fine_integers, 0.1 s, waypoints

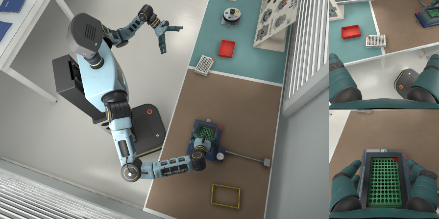R 431 -405 78, 44 61 -66, 81 -59 0, 96, tips 19 -56 131, 19 56 131, -19 66 128, -19 -66 128. L 455 150 201, 47 -57 -68, -77 -64 1, 112, tips 19 95 113, 19 -95 113, -19 -92 115, -19 93 114. Base. Camera 263 -648 1218, 1 38 -93, 94 -32 -12
43084,-40496,7808,-22826,-11679,-10388,9588,1857,-5625,13129,1857,5583,13127,-1857,6617,12836,-1857,-6594,12838,45516,15046,20067,23554,-10984,10245,11170,1857,9461,11277,1857,-9480,11268,-1857,-9215,11461,-1857,9287,11403,0,0,0

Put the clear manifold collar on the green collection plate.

43060,-40523,7818,-22804,-11715,-10522,11170,1857,-6925,12929,1857,6983,12927,-1857,2517,13636,-1857,-2494,13638,45524,15102,20057,23550,-10979,10245,11170,1857,9435,11242,1857,-9485,11284,-1857,-9361,11307,-1857,9455,11233,-9,-13,12
